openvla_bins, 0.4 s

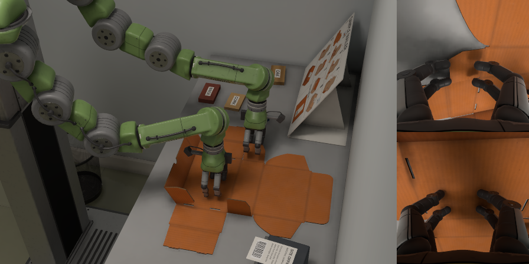R 52 161 1717, 6 76 65, 25 -64 73, 60, tips 19 -41 145, 18 34 145, -18 35 145, -18 -33 145. L 183 54 1835, -1 87 50, -25 48 -84, 39, tips 18 26 131, 18 -29 132, -18 -29 132, -18 25 131. Base. Camera 1253, -4 -76 -65

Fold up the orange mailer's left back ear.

128 128 128 128 128 128 149 127 126 128 128 128 128 128 129 129 128 128 128 124 120 105 128 128 128 49 128 128 128 128 130 127 128 130 127 128 128 128 128 128 128
